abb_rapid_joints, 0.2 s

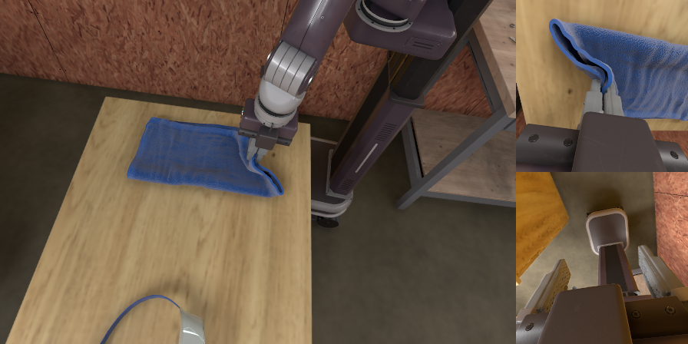R joints -35 16 -2 114 0 52 35, 350 13 1247, 0 0 -100, 0 -100 0, 94. L joints 61 26 31 93 12 26 22, 273 538 1074, 12 3 -99, 99 7 12, 7. Torso joints 890. Camera 268 916 1635, -1 -51 -86, -98 -17 12
T_ROB_R: MoveAbsJ [-34.6,16.4,-2.2,114.0,0.0,51.8,34.6], vmax, fine, tool0;
T_ROB_R: g_MoveTo 94.0;
T_ROB_L: MoveAbsJ [61.4,26.0,31.0,92.8,11.8,25.7,22.4], vmax, fine, tool0;
T_ROB_L: g_MoveTo 6.6;
Set_torso [889.5];

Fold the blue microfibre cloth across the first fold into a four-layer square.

T_ROB_L: MoveAbsJ [58.0,32.5,26.0,84.7,5.6,31.5,32.6], vmax, fine, tool0;
T_ROB_L: g_MoveTo 5.3;
